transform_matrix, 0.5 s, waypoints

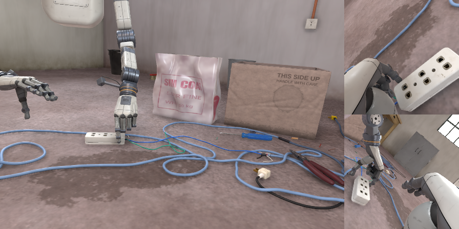R 422 -61 121, 29 53 -80, 28 75 60, 96, tips 15 -12 123, 21 106 124, 4 106 125, -13 107 122, -28 104 102. L 436 192 25, 0 -1 -100, -98 18 0, 43, tips 15 -7 124, 15 -87 125, 6 -44 73, -10 -40 63, -22 -40 57. Camera 1246 157 329, -93 25 -26, 24 97 7
right matrix: -0.917 0.279 0.285 0.422 0.393 0.753 0.528 -0.061 -0.067 0.596 -0.800 0.121; gripper: 0.096; thumb: 0.015 -0.012 0.123; index: 0.021 0.106 0.124; middle: 0.004 0.106 0.125; ring: -0.013 0.107 0.122; little: -0.028 0.104 0.102
left matrix: -0.177 -0.984 0.000 0.436 -0.984 0.177 -0.006 0.192 0.006 -0.001 -1.000 0.025; gripper: 0.043; thumb: 0.015 -0.007 0.124; index: 0.015 -0.087 0.125; middle: 0.006 -0.044 0.073; ring: -0.010 -0.040 0.063; little: -0.022 -0.040 0.057

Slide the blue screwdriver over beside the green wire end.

left matrix: -0.177 -0.984 0.000 0.436 -0.984 0.177 -0.006 0.193 0.006 -0.001 -1.000 0.045; thumb: 0.016 -0.006 0.125; middle: 0.006 -0.044 0.074; ring: -0.010 -0.040 0.066; little: -0.021 -0.040 0.059
